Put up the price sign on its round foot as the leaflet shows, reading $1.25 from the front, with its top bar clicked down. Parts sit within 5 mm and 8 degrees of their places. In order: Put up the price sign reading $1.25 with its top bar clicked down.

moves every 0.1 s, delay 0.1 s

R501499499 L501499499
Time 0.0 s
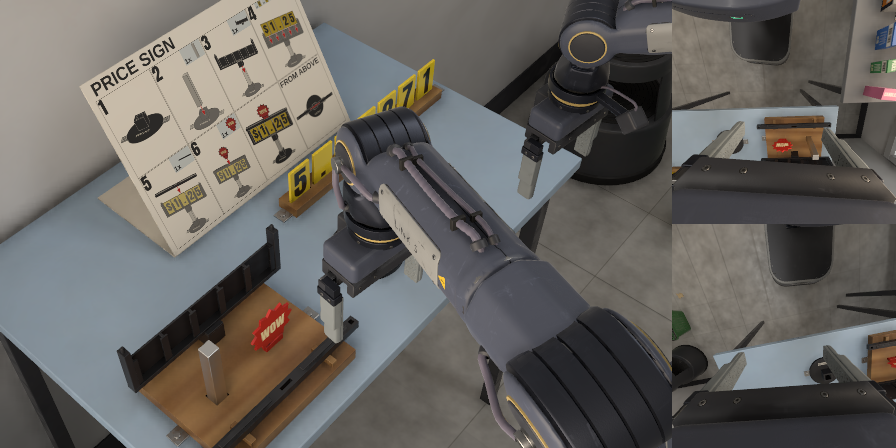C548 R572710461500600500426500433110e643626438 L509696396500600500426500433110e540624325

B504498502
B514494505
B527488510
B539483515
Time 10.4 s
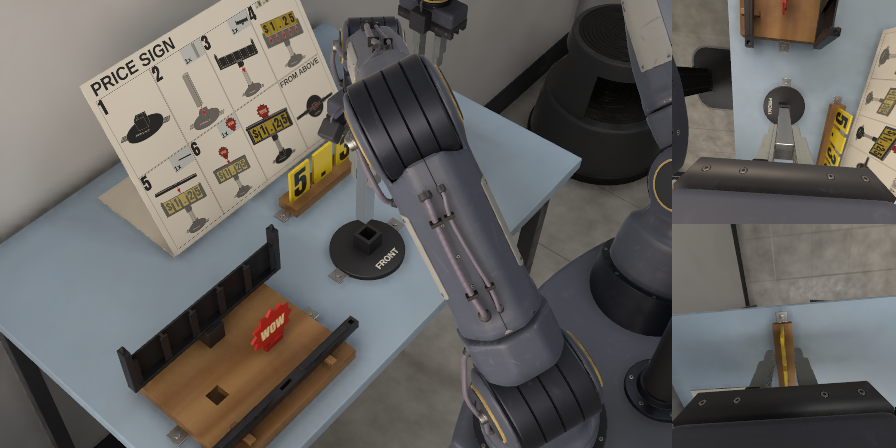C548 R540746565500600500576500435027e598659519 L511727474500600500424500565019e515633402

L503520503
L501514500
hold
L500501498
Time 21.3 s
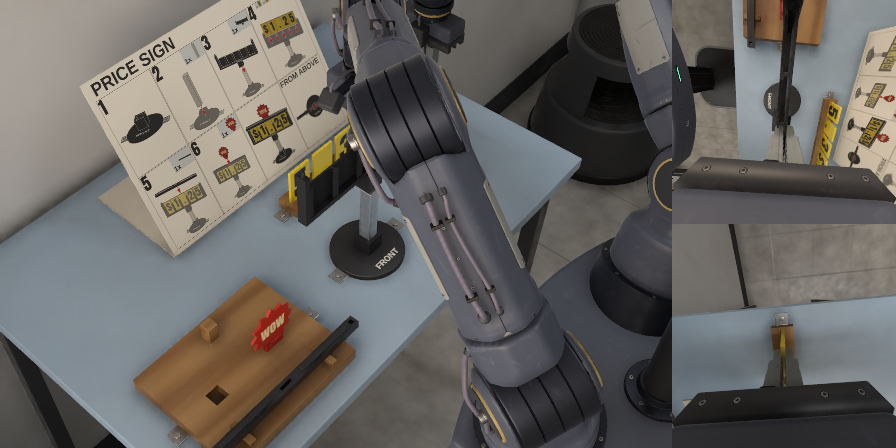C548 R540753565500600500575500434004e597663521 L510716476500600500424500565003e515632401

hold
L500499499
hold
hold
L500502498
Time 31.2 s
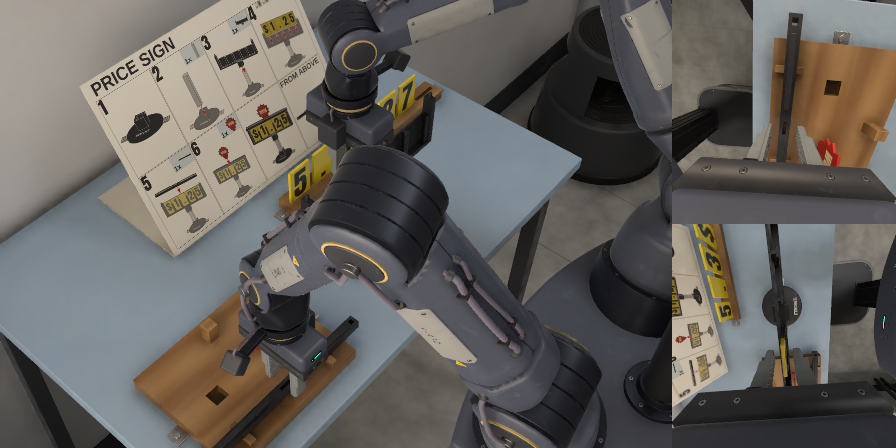C548 R503717466500600500576500435026e577639485 L482755408500600500424500565035e508631371

R501486500
R500479502
R498477507
R491480519
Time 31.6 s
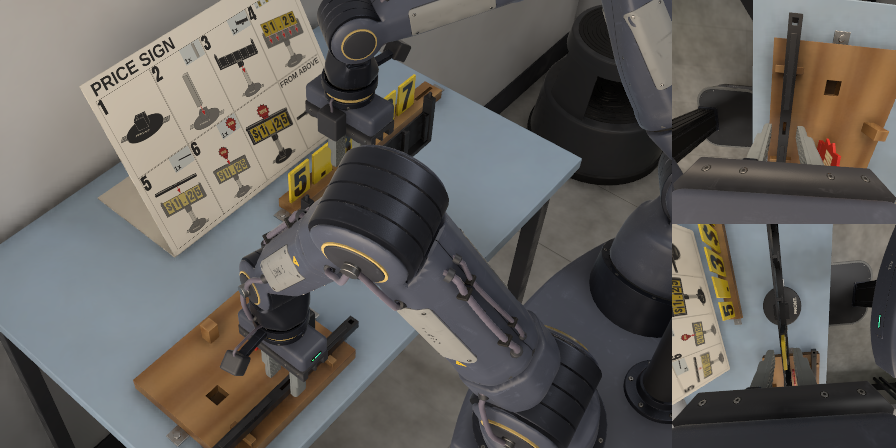C548 R503712466500600500576500435026e578638485 L482755408500600500424500565035e508631371

R485485531
R481492541
R479498544
R479507543
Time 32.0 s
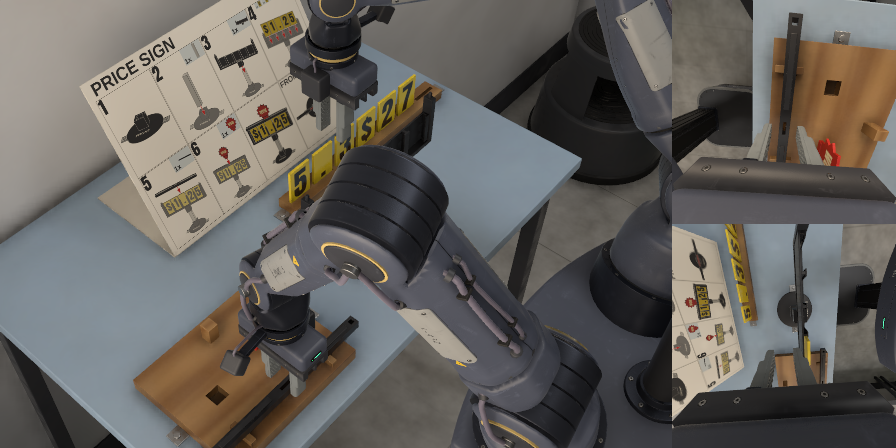C548 R498705476500600500576500435026e575641486 L482755408500600500424500565035e508631371

R481516538
R485527533
R489534524
R492539517
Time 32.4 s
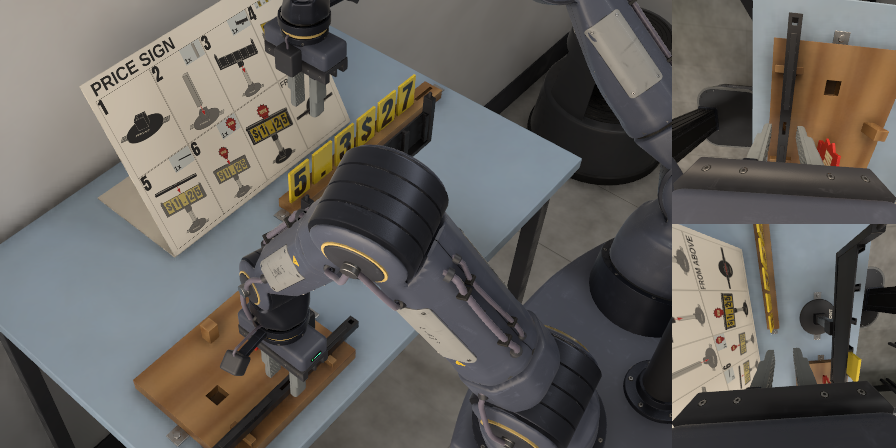C548 R488712495501600500576499435026e566650490 L482755408500600500424500565035e508631371

R495541512
R497544508
R498541505
R500537502e495516509
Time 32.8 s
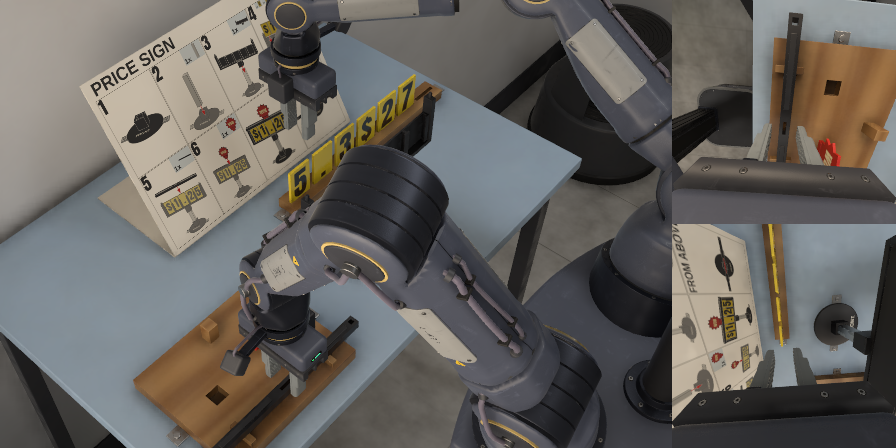C548 R485730501500600500576499435026e562658494 L482755408500600500424500565035e508631371

R501532501
R501523500
R501513500
R501505500
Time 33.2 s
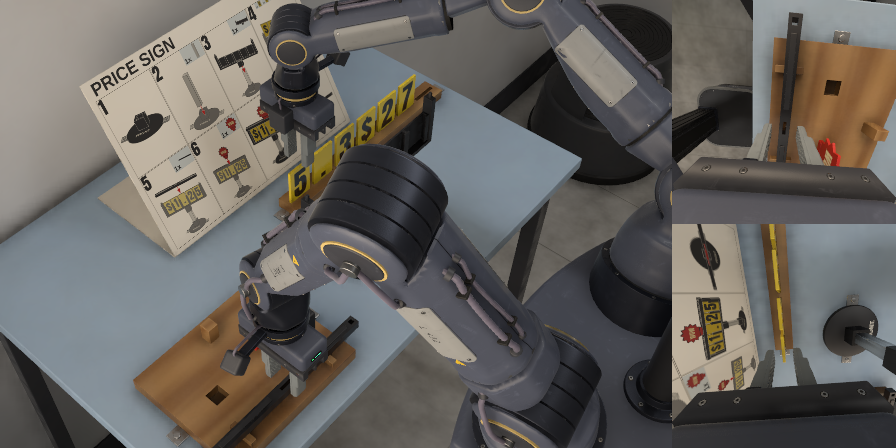C548 R485744501500600500576500435026e560664497 L482755408500600500424500565035e508631371

hold
hold
R501506500
R501513500
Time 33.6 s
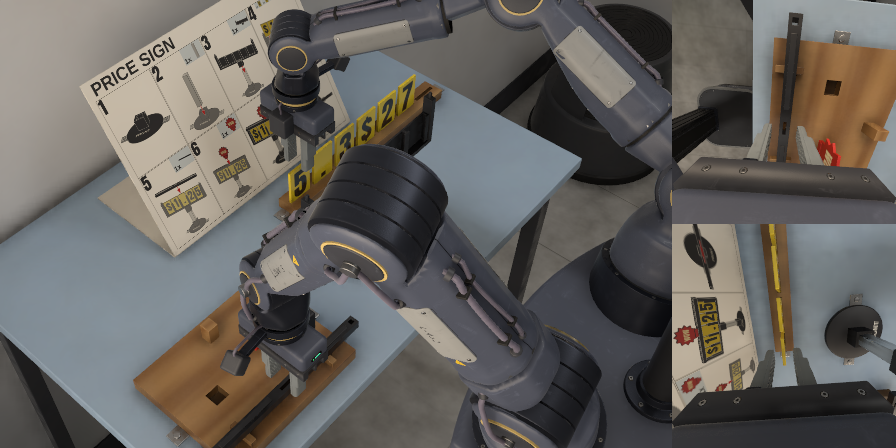C548 R485746502500600500576500435026e560664497 L482755408500600500424500565035e508631371

R501517500
R501515500
R502509500
hold
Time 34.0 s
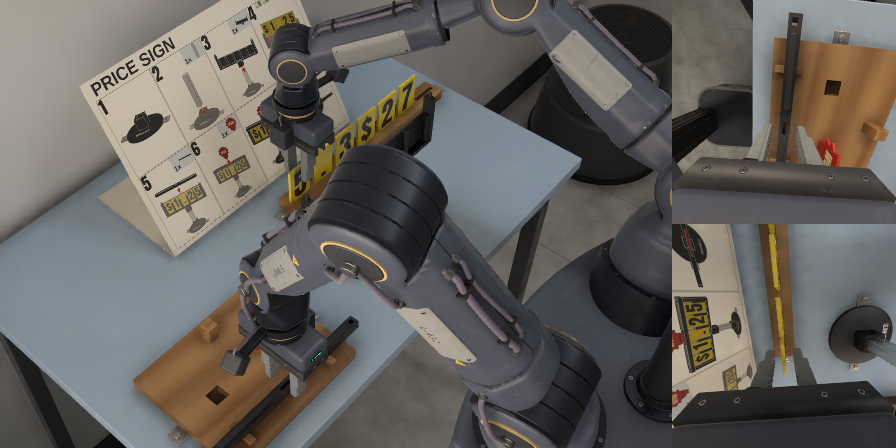C548 R485751502500600500576500435026e558667498 L482755408500600500424500565035e508631371

hold
R501499500500500501474
hold
hold
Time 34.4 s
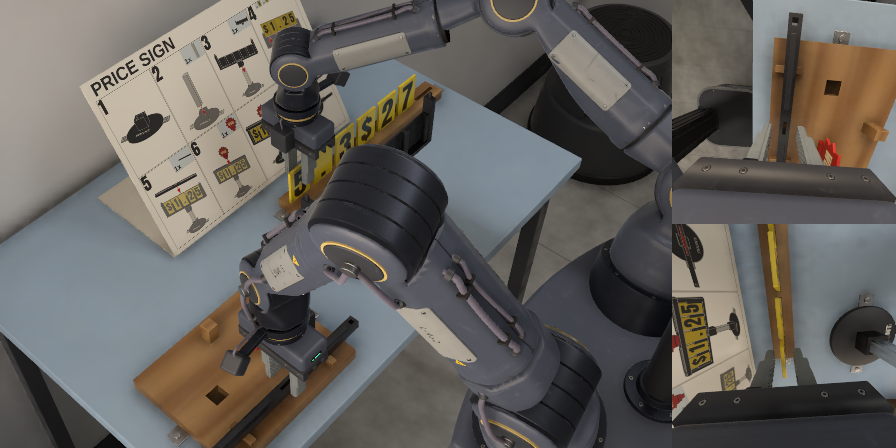C548 R485753502500600500576500435026e559667498 L482755408500600500424500565035e508631371

hold
hold
hold
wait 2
R501492500
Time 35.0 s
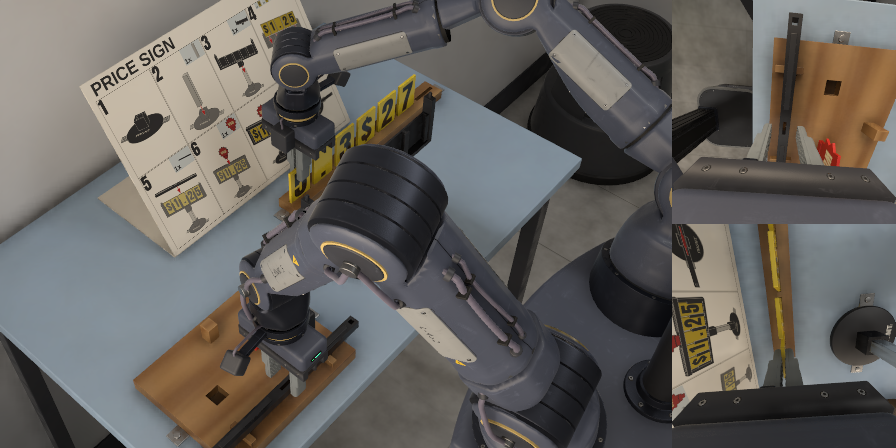C548 R485753502499600500576500435004e559667498 L482755408500600500424500565035e508631371

R501484500
R501472499
R501462500
R502453500
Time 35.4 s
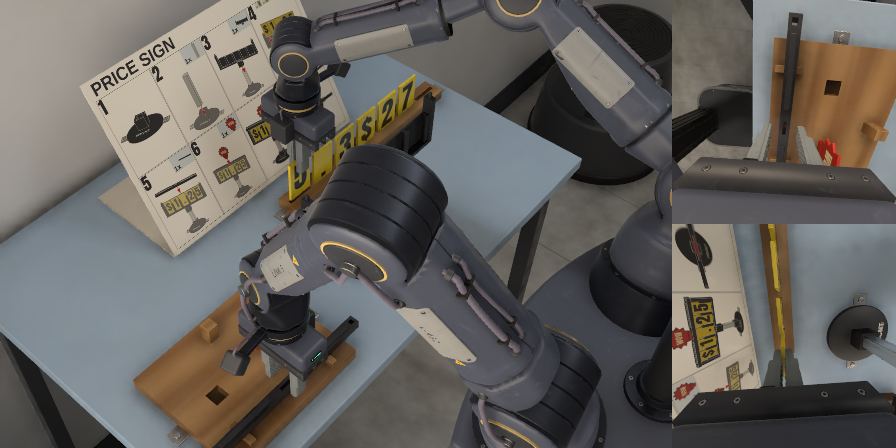C548 R485747502499600500576501435004e560664497 L482755408500600500424500565035e508631371

R503448499
R504444499
R507445499500500499500
R512447498
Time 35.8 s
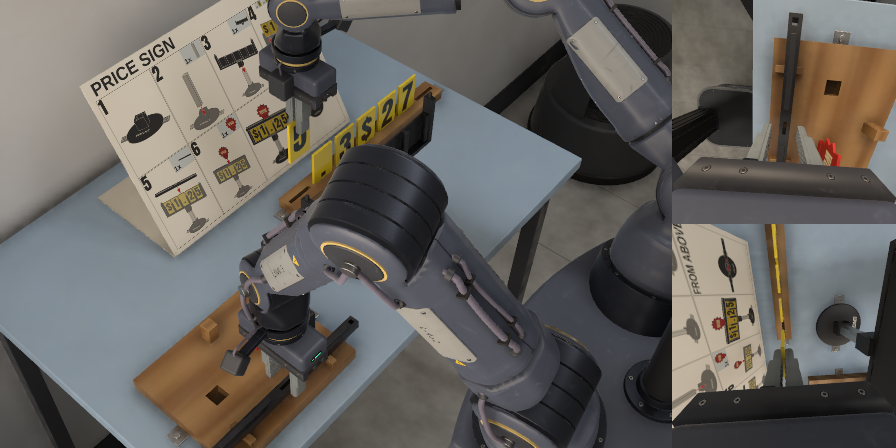C548 R485724502499600500576501435004e564656494 L482755408500600500424500565035e508631371

R517449497
R526454496
R535459495
R544473494
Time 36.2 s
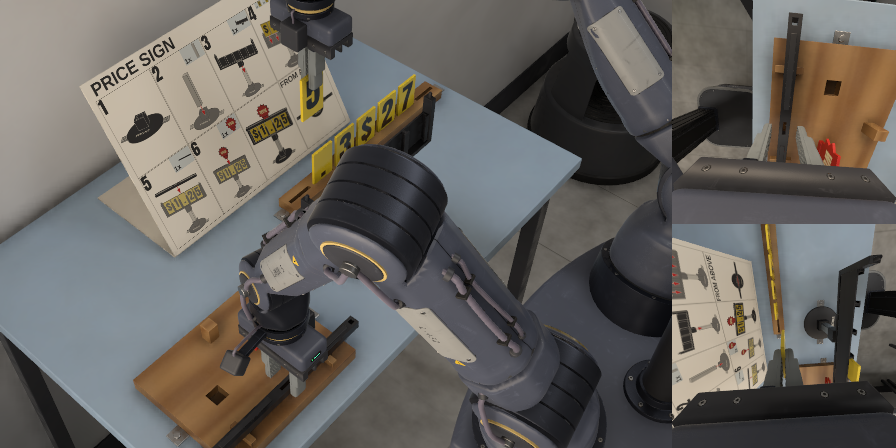C548 R492703500500600500576500435004e571647491 L482755408500600500424500565035e508631371

R550485493e548476506
R551494492
R550499493
R544502493
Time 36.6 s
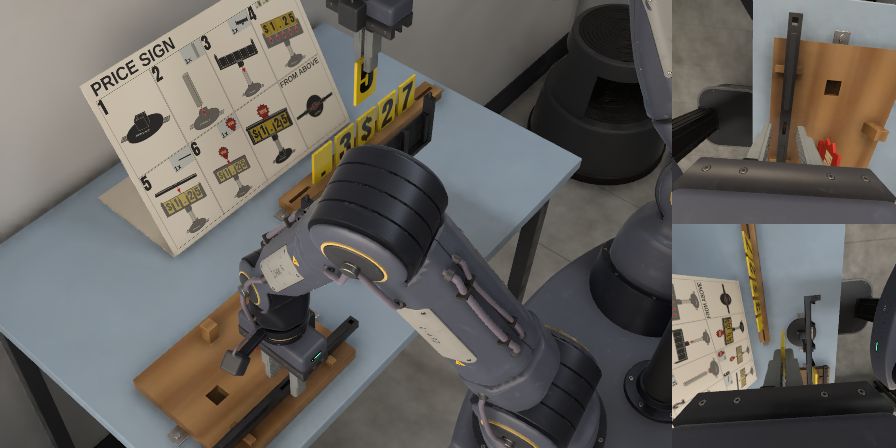C548 R512695497499600500576501435004e591635492 L482755408500600500424500565035e508631371

R538504494
R524505496
R512506498
R504504499
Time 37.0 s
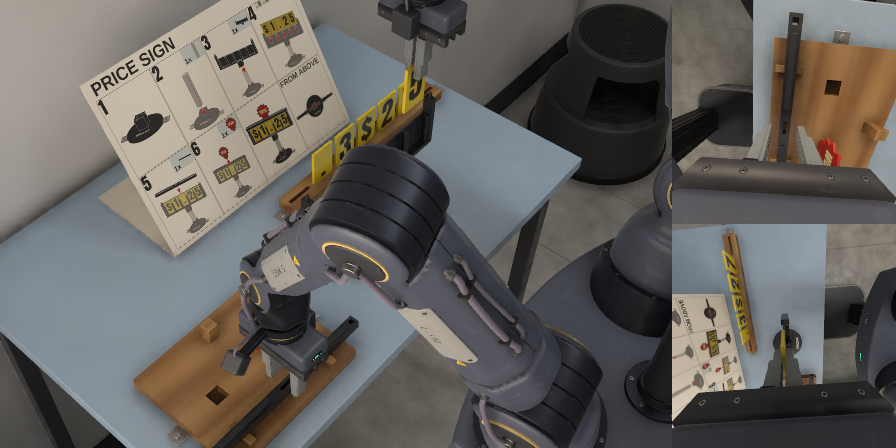C548 R528696495500600500576500435004e606630490 L483755408500600500424500565035e508631371

hold
hold
hold
hold
R501505500
